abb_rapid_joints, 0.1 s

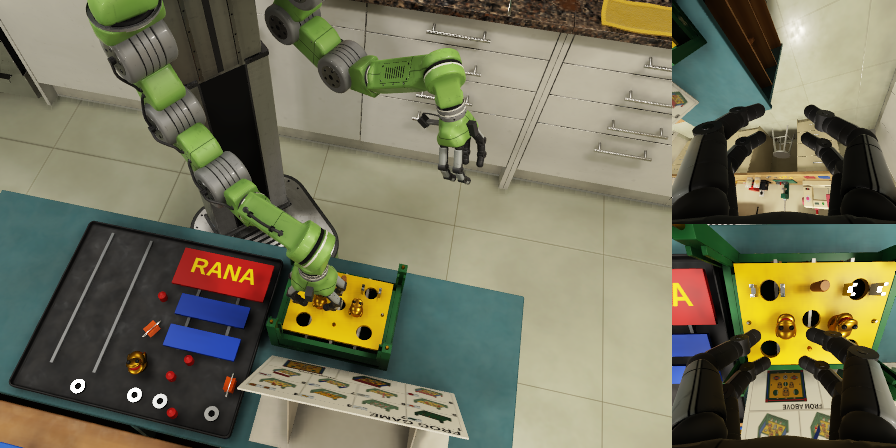R joints -10 19 32 64 115 156 79, 568 -99 130, -2 3 -100, 70 71 1, 49, tips 18 -33 146, 18 33 146, -18 25 145, -18 -24 145. L joints 16 -25 85 69 134 129 51, 528 321 250, 42 11 -90, -37 93 -6, 43, tips 18 30 146, 18 -29 146, -18 -30 146, -18 29 146. Torso joints 718. Base. Camera 1051 -351 1363, -43 27 -86, 53 85 0
T_ROB_R: MoveAbsJ [-10.3,18.9,31.8,64.3,115.4,156.1,79.0], vmax, fine, tool0;
T_ROB_R: g_MoveTo 49.5;
T_ROB_R: Set_thumb [18.2,-32.8,145.9];
T_ROB_R: Set_index [18.4,32.7,146.4];
T_ROB_R: Set_middle [-18.4,25.2,145.4];
T_ROB_R: Set_ring [-18.4,-24.5,145.1];
T_ROB_L: MoveAbsJ [15.8,-25.3,84.9,68.6,134.3,128.7,50.9], vmax, fine, tool0;
T_ROB_L: g_MoveTo 43.2;
T_ROB_L: Set_thumb [18.4,29.8,146.4];
T_ROB_L: Set_index [18.4,-29.4,146.5];
T_ROB_L: Set_middle [-18.4,-29.5,146.4];
T_ROB_L: Set_ring [-18.4,29.3,146.1];
Set_torso [717.6];
Set_base [0.0,0.0,0.0];

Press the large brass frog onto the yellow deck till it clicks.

T_ROB_R: MoveAbsJ [-7.6,14.5,49.0,53.9,108.0,163.9,58.1], vmax, fine, tool0;
T_ROB_R: g_MoveTo 66.7;
T_ROB_R: Set_thumb [17.9,-41.7,146.6];
T_ROB_R: Set_index [18.4,40.6,146.3];
T_ROB_R: Set_middle [-18.4,40.2,146.4];
T_ROB_R: Set_ring [-18.4,-39.7,146.8];
T_ROB_L: MoveAbsJ [15.7,-25.3,84.9,68.6,134.3,128.7,51.0], vmax, fine, tool0;
T_ROB_L: g_MoveTo 43.0;
T_ROB_L: Set_thumb [18.4,29.0,146.3];
T_ROB_L: Set_index [18.4,-29.5,146.4];
T_ROB_L: Set_middle [-18.4,-29.7,146.4];
T_ROB_L: Set_ring [-18.4,29.4,146.1];
